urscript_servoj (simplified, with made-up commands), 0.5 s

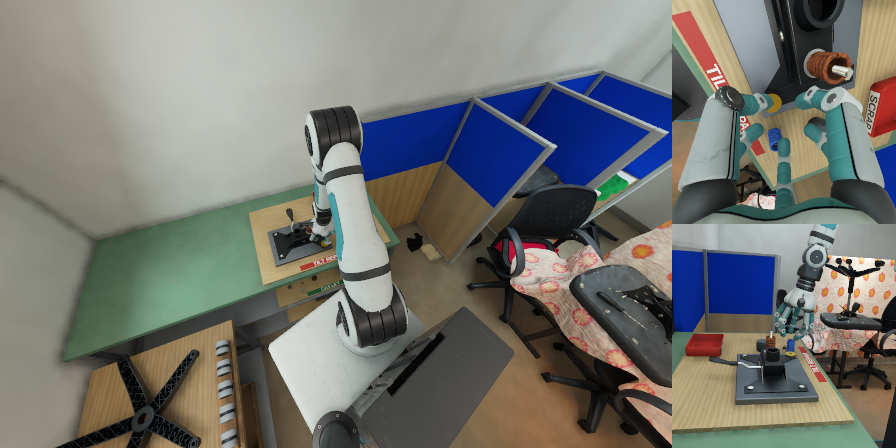R joints 22 45 119 2 3 61, 510 -176 942, 21 -8 -97, 8 -99 10, 55, tips 0 -35 146, 34 -11 146, 21 28 146, -21 29 147, -34 -11 147. Torso joints 876. Base. Camera 1 140 1813, 47 -37 -80, -61 -79 0
servoj([0.3756, 0.7821, 2.0801, 0.0340, 0.0508, 1.0693])
rq_move(166)
set_thumb([0.000, -0.035, 0.146])
set_index([0.034, -0.011, 0.146])
set_middle([0.021, 0.028, 0.146])
set_ring([-0.021, 0.029, 0.147])
set_little([-0.034, -0.011, 0.147])
set_torso([0.876])
set_base([0.000, 0.000, 0.0000])

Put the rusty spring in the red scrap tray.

servoj([0.3353, 0.7000, 2.1833, -0.0072, -0.1959, 1.4478])
set_little([-0.035, -0.012, 0.147])
